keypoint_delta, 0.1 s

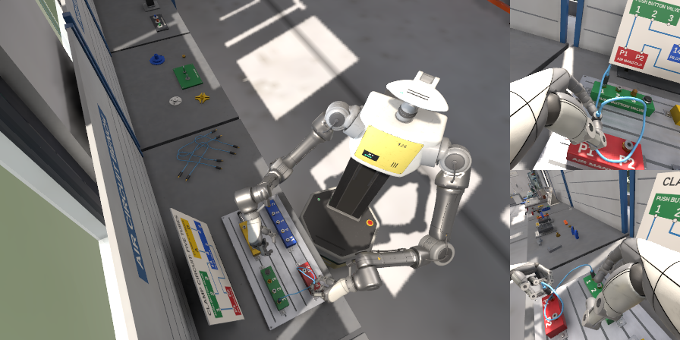R 76 1185 395, 67 71 -23, -32 -1 -95, 15, tips 16 29 123, 18 73 123, 7 47 80, -11 43 71. L 252 1309 278, -56 69 45, 61 -2 79, 1, tips 18 -40 122, 19 -65 123, 7 -49 67, -11 -47 60. Base. Camera 1406, 0 84 54, 100 0 0

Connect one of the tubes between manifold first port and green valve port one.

R500500500502500504499500496t500499500i500500500m500500501r500500500 L500502500499500498504500505t502489495i501510496m500500500r500500499 B500500500
